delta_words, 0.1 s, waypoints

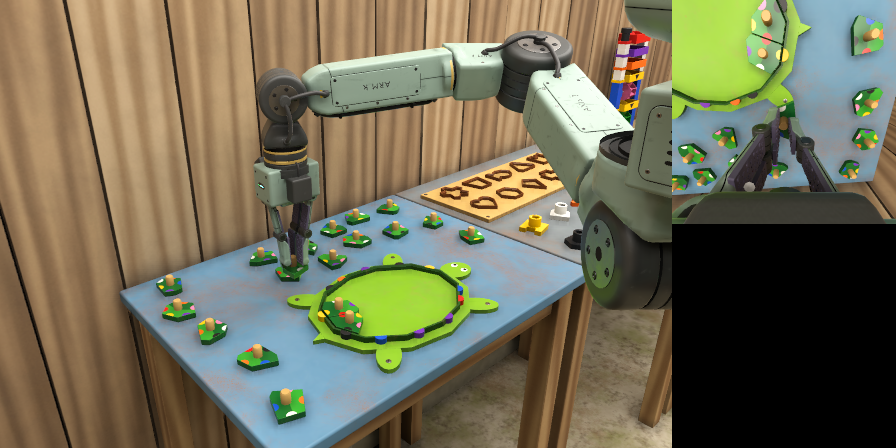R -82 409 802, 0 100 0, -83 0 -55, 11. Base. Camera 497, -1 41 91, 100 3 0

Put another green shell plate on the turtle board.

R right 30 down 3 near 6 cw 22 close 3 B499500500
